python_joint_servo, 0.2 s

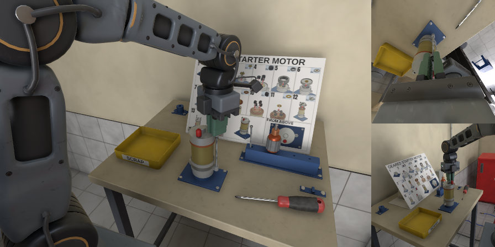R joints 28 6 108 0 67 -168, 405 -185 169, -1 0 -100, -65 -76 0, 8. Torso joints 408. Base. Camera -63 -289 471, 80 32 -51, 34 -94 -6
arm.servo_j([0.491, 0.108, 1.877, -0.002, 1.161, -2.925])
arm.gripper.move(0.008)
torso.move(0.408)
base.move(0.000, 0.000, 0.000)

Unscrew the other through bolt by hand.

arm.servo_j([0.491, 0.108, 1.877, -0.002, 1.161, -2.923])
arm.gripper.move(0.023)
